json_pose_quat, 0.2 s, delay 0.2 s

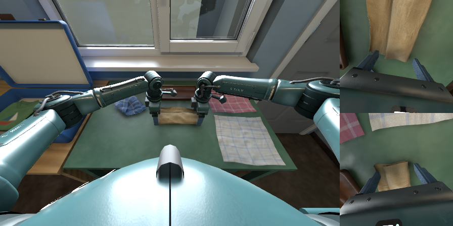R 497 -140 782, 0 1 -100, -100 0 0, 92. L 501 67 782, -1 1 -100, -100 -1 1, 92. Base. Head 0 50. Camera 107 0 1267, 65 0 -76, 0 -100 0
{"right": {"position": [0.497, -0.140, 0.782], "rotation": [0.000, -0.707, 0.707, 0.003], "gripper": 0.092}, "left": {"position": [0.501, 0.067, 0.782], "rotation": [0.001, -0.710, 0.704, 0.008], "gripper": 0.092}, "base": [0.000, 0.000, 0.000], "head": [0.001, 0.869]}

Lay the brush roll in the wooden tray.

{"right": {"position": [0.498, -0.141, 0.765], "rotation": [0.001, -0.708, 0.707, 0.003]}, "left": {"position": [0.500, 0.066, 0.764]}}
